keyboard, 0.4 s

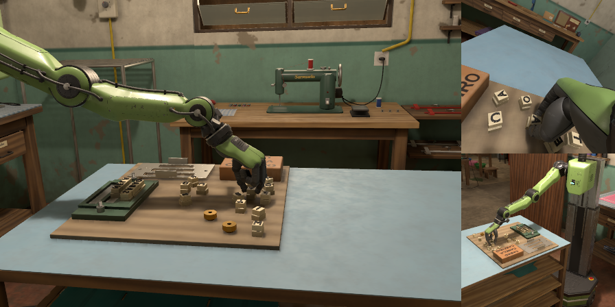R 38 371 1000, 6 99 16, 92 0 -38, 7, tips 15 31 125, 15 63 126, 6 43 72, -10 41 64. Base. Camera 407, -1 27 96, 100 3 0

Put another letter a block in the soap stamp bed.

> a1 r24 e1 x7 ring 0 0 -1
